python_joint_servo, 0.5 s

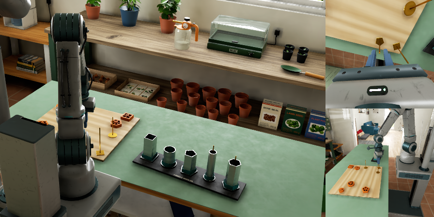R joints -34 11 -5 134 2 35 4, 357 165 130, -1 0 -100, 39 -92 0, 22. Torso joints 523. Base. Camera -868 -679 1047, 81 32 -49, 40 -91 6
arm.servo_j([-0.589, 0.193, -0.092, 2.339, 0.035, 0.616, 0.071])
arm.gripper.move(0.022)
torso.move(0.523)
base.move(0.000, 0.000, 0.000)

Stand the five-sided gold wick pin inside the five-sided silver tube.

arm.servo_j([-0.580, 0.231, -0.085, 2.361, 0.047, 0.548, 0.058])
arm.gripper.move(0.000)
base.move(0.000, 0.000, -0.001)
